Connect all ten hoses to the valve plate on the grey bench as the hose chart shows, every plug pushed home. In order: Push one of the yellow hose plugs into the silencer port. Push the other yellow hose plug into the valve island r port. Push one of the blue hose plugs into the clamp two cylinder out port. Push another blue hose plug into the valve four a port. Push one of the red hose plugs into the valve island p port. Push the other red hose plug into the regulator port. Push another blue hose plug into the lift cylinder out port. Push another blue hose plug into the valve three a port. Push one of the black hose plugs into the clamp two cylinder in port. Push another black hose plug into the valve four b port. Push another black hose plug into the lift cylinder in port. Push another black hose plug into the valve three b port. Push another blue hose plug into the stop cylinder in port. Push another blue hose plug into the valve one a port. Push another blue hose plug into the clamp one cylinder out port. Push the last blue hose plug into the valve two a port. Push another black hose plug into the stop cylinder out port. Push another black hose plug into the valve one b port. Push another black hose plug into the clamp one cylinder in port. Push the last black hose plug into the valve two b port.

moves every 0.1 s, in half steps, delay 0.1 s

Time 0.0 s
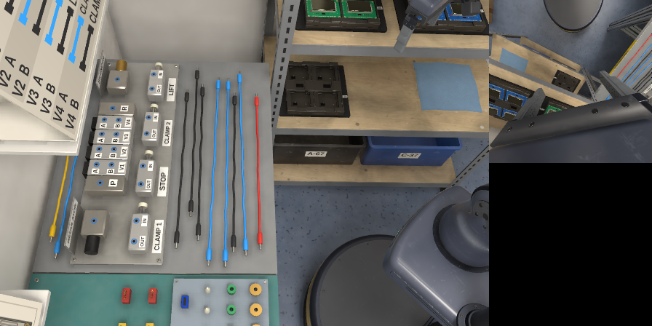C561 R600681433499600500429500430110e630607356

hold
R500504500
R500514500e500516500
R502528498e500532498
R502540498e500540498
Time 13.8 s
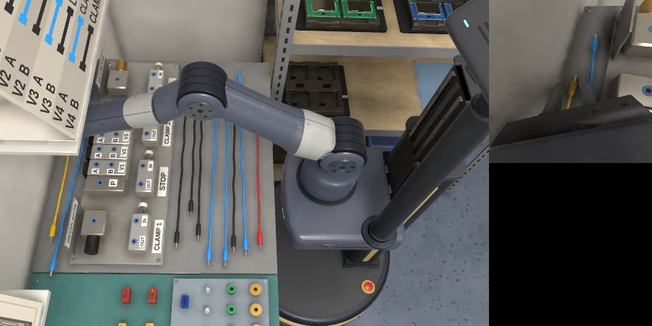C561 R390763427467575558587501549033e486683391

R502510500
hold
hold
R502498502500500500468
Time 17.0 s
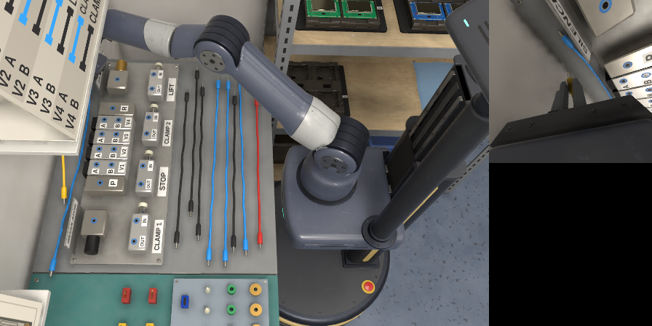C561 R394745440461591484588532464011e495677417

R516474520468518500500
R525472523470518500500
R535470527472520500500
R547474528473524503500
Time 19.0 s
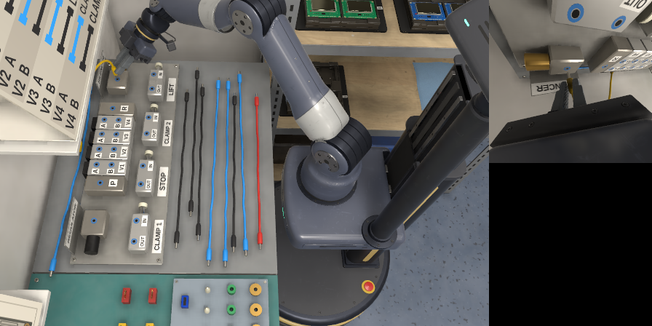C561 R418748457435566462551501414011e512667433

R502508498
R502510498
R502516498
R502518500
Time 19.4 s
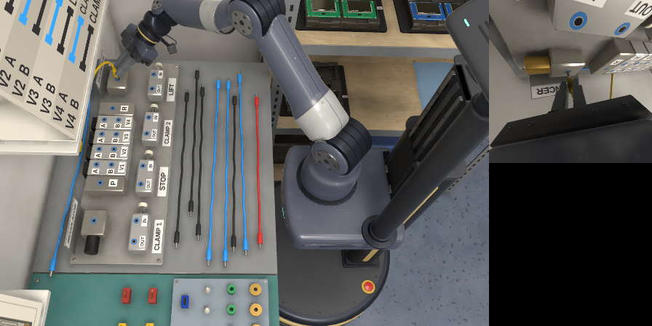C561 R418751457434565462551501414011e512668433

R500512500
hold
hold
hold
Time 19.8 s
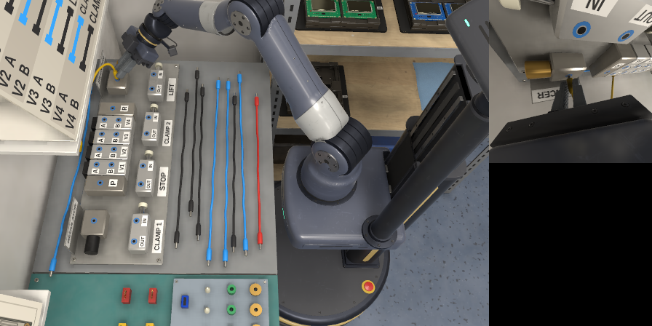C561 R418752457434565462551501414011e511669434

R500514500
R500524500
R500530500
R500534498
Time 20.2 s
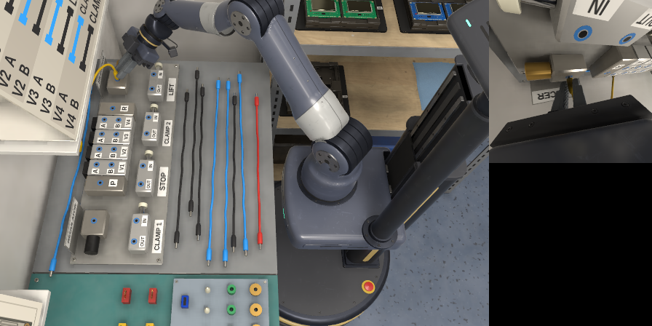C561 R418753457433564461551501414011e511669434

R500526498
hold
R502514498503500494500
R502504498
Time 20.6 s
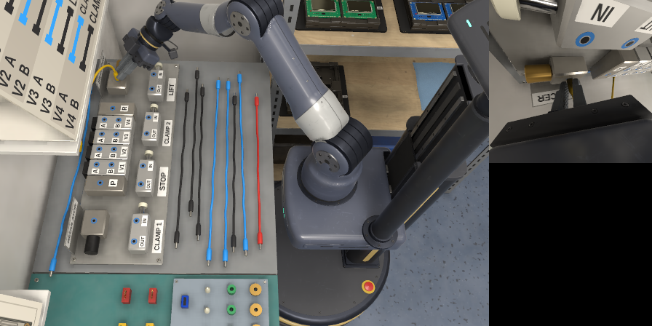C561 R418754457432563461551501414011e511670435

R502498498
R502494500
R502492500
hold
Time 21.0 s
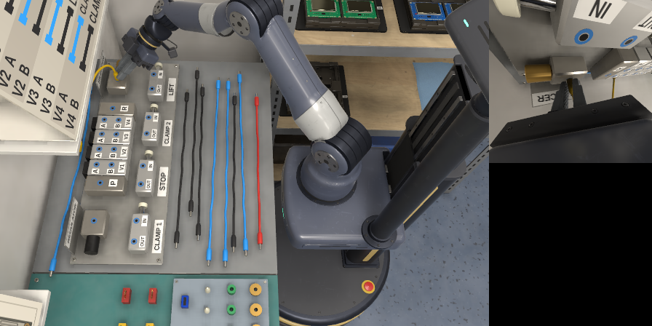C561 R418754457434565462551501414011e511669434

hold
R502494500500500502512
hold
R502496500
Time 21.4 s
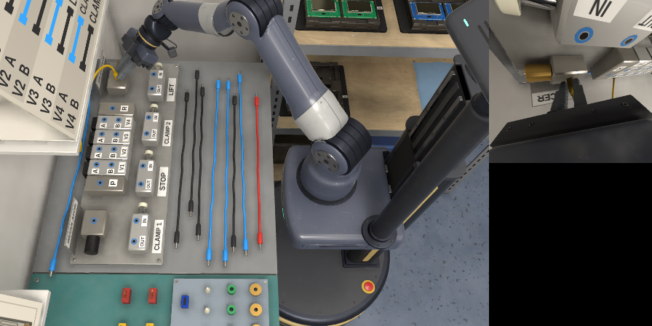C561 R418754457434565462551501414017e511669434

hold
hold
hold
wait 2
R508496501505510495500
